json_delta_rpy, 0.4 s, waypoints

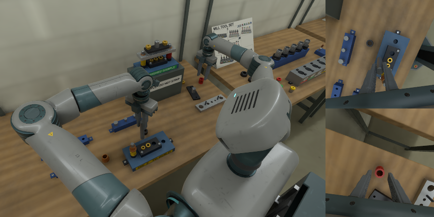R 616 -660 60, 0 0 -100, -100 0 0, 49. L 479 -32 167, 1 0 -100, -96 -26 -1, 19. Base. Camera 29 303 862, 48 -49 -72, -68 -73 5

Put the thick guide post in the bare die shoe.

{"right": {"position": {"x": -0.1, "y": 0.2, "z": 0.4}}, "left": {"position": {"x": -56.2, "y": -73.9, "z": -5.0}, "rotation": {"roll": -0.2, "pitch": 0.2, "yaw": -0.1}, "grip": 0.00}}
